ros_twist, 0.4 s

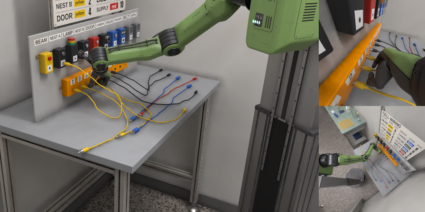R 375 -665 73, 25 -35 -90, -86 -51 -3, 7, tips 18 31 107, 18 63 108, 6 43 74, -10 41 66. Base. Camera 1031 769 676, -53 -75 -40, -83 56 6

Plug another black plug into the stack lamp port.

twist: {linear: {x: -0.014, y: 0.020, z: 0.028}, angular: {x: -0.03, y: 0.06, z: 0.00}}
gripper: {position: 0.007}
thumb: {thumb_x: 0.000, thumb_y: 0.000, thumb_z: 0.000}
index: {index_x: 0.000, index_y: 0.000, index_z: 0.000}
middle: {middle_x: 0.000, middle_y: 0.000, middle_z: 0.000}
ring: {ring_x: 0.000, ring_y: 0.000, ring_z: 0.000}
cmd_vel: {linear: {x: 0.000, y: 0.000}, angular: {z: 0.000}}
